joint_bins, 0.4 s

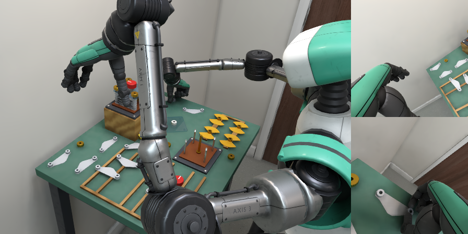R joints 97 30 -91 66 57 -106 125, 636 -273 -2, 1 2 -100, -2 -100 -2, 3, tips 18 32 107, 19 58 108, 6 43 74, -10 40 66, -21 39 60. L joints 109 56 -40 95 74 -114 28, 504 319 371, 0 0 -100, -100 0 0, 96, tips 15 12 123, 21 -106 124, 4 -106 125, -13 -107 122, -28 -104 102. Torso joints 166. Base. Camera 127 748 709, 36 -74 -57, -87 -48 8

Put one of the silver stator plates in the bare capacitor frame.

129 128 128 128 128 127 128 0 128 129 126 128 128 126 128 128 125 128 128 126 128 128 125 128 128 128 128 128 128 128 255 128 128 128 128 128 128 128 128 128 128 128 128 128 128 128 128 128 128 128
